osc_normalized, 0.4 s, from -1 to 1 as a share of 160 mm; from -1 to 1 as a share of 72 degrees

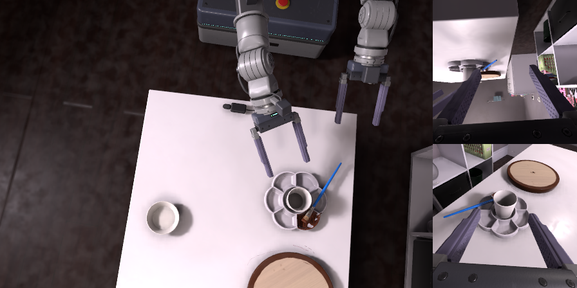R 818 79 94, 75 46 -47, 52 -86 0, 80. L 679 236 71, 82 9 -57, -10 99 0, 80. Camera 979 -62 972, -20 -3 -98, -15 99 0

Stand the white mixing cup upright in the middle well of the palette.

done
